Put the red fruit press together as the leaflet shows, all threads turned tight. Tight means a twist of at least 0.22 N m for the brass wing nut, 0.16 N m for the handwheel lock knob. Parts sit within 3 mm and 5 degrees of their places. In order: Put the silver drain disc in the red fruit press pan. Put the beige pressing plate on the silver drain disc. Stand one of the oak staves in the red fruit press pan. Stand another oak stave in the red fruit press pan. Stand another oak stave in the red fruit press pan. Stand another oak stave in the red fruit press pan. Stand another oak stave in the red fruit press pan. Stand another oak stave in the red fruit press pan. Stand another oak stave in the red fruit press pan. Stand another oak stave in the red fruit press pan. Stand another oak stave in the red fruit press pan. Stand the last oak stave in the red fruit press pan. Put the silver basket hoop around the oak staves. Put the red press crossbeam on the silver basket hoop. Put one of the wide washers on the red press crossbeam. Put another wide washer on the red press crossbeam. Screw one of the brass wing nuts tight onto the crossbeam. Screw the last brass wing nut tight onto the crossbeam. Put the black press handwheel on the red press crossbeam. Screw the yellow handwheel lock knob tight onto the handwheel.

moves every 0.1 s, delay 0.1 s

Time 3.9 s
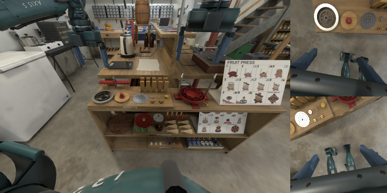C540 R543531328499600500598501479110e584491267 L443546353501600500598499479110e400509294 E512539

hold
B502502502
B507506506
B515512512
B523518519
B529524524
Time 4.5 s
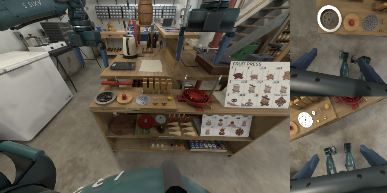C539 R540528335499600501598501479110e583488272 L441543359500600500598500479110e399506300 E512539

B534529528
B537533532
B540535535
B542536536
B543536536
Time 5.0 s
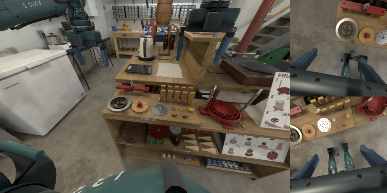C539 R538527332499600501598501480110e583487268 L438542355501600500598499480110e398505295 E512539

B541535535
B539533534
B535531531
B531527526
B525521521
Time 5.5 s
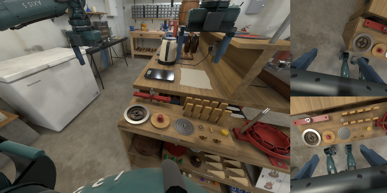C539 R540528336499600500598501480110e584487272 L441543359501600500598499480110e400506299 E512539

B519515516
B512510510
B505504504
hold
hold
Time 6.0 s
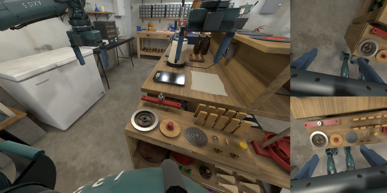C539 R543530332499600500598501480110e585489271 L443545356501600500598499480110e401508297 E512539

hold
hold
hold
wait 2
R500496500e500495500 L500496500e500495500
R500488500e500488500 L500488500e500488500
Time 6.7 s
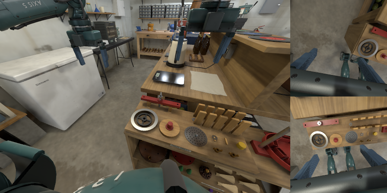C539 R543530332499600500598501480110e585489271 L443545356501600500598499480110e400508297 E512539

R500480500e499481500 L500480500e500481500
R500475500e499478500 L500475500e501478500
R500474500e499478500 L500474500e501477500
R500477500e499479500 L500477500e501478500
R500480500e500480500 L500480500e500480500
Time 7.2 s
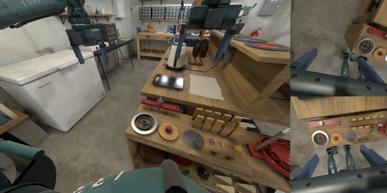C539 R540524330499600501598501479110e581485269 L440539354501600500598499479110e398503296 E512539

R500481500e500480500 L500481500e500480500
R500481500e501480500 L500481500e500481500
R500485500e502481500 L500485500e499482500
R500493500e502487500 L500493500e498488500
R500499500e501496500
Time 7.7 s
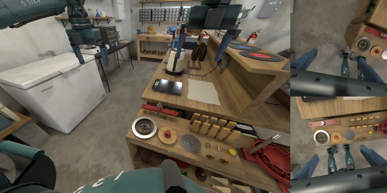C539 R545522330499600501598501480110e587482269 L445537354501600500598499480110e403500295 E512539

hold
hold
hold
hold
E487502
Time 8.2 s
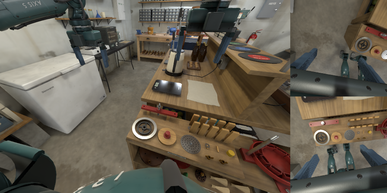C539 R542528334499600500598501480110e584488273 L442543357501600500598499480110e399506298 E512539

E460506
E425511
E394515
E376518
E374519
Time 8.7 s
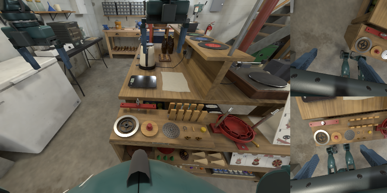C542 R511523340499600500600501504110e567483290 L409539338501600500600499504110e382502271 E493542

E388517
E418512
hold
hold
hold
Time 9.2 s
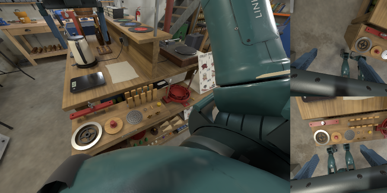C546 R455524334499600500583501556110e528484322 L368540278501600500583499556110e381503207 E466546

hold
hold
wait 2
R502512500500503500460
R504525500500507500460
R509535500500514500460
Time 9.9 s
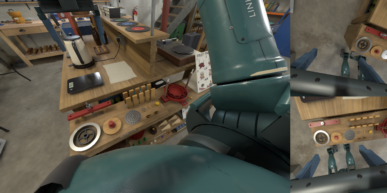C546 R453528333499600500583501556100e526485323 L367540275501600500581499558110e382502204 E465546

R512542500500520500460e516504508
R515549500500526500460e516504507
R518554500500530500460e516505508
R519558500500532500461e513507509
R519561500500532500500e511515514
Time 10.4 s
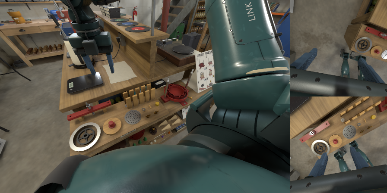C546 R460554333499600500599501513055e534488327 L367540275501600500581499558110e382503204 E465546

R520563500500532500500e511526520
R520563500500533500500e511535524
R519562499500533501500e511540524
R518561499500532501500e510544522
R519559500500532500500e510544518
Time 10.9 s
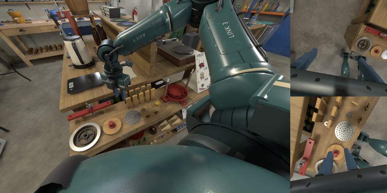C546 R471589333499600500589501454030e540503338 L367540275501600500581499558110e382503204 E465546

R519556500500532500500e508538513
R516550500500529500500e507536510
R514543500500524500500e505532507
R510535500500516500500e505528505
R506526500501510500500e503524503
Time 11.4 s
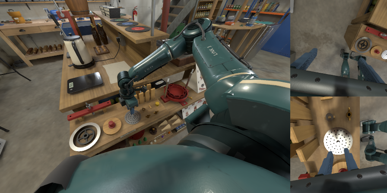C546 R480616333500600500554500416030e544524345 L367540275501600500581499558110e382503204 E465546

R502514500e503515502
Re503505501
R500500500
hold
R500501500
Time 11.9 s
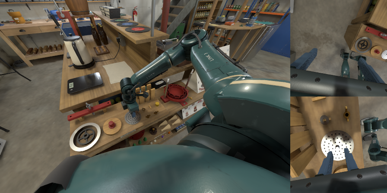C546 R480622333499600501549501413030e545531346 L367540275501600500581499558110e382503204 E465546

R500509502
R500518504
R500521502
R500518501
R500510500
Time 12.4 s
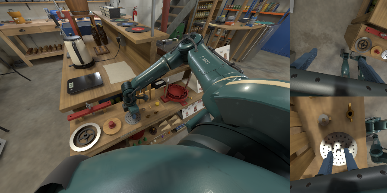C546 R480630334500600500549501413030e544535346 L367540275501600500581499558110e382503204 E465546

R500503500500501500470
hold
hold
hold
hold
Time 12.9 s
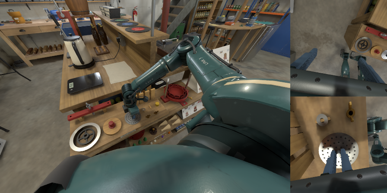C546 R480631334500600500548501412013e543536346 L367540275501600500581499558110e382503204 E465546

hold
R506489501
R514478503
R526472506500501500500
R539472509500502500500e554492493
R551473514500503500500
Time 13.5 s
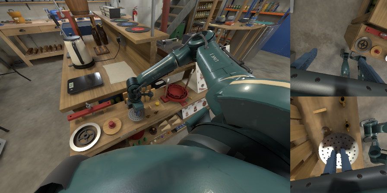C546 R489622336499600501548501412013e552532346 L367540275501600500581499558110e382503204 E465546

R559476517499503500500e570502477
R561478518499503499500e572509469
R562478521500503499500e565510463
R561480524500503499500
R559482527500503499500
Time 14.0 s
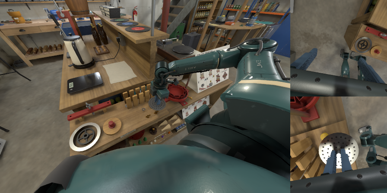C546 R521609346499600500542501409013e589534332 L367540275501600500581499558110e382503204 E465546

R558487531500503499500
R555492536500503499500
R550500542500503499500
R544508547500503499500
R534516551500503500500
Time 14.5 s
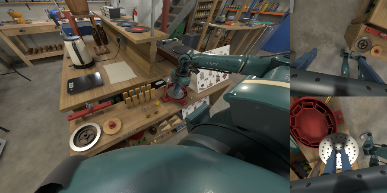C546 R550605366499600500537500407013e606539316 L367540275501600500581499558110e382503204 E465546

R524521552501503500500
R513524545501502499500
R504525535501502499500
R500523521
R499520509
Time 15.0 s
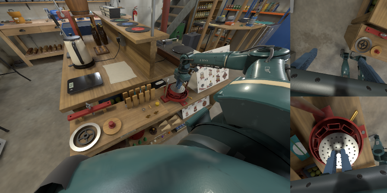C546 R559617388499600500533500405013e597537326 L367540275501600500581499558110e382503204 E465546

R499511503
hold
R499500501
hold
hold
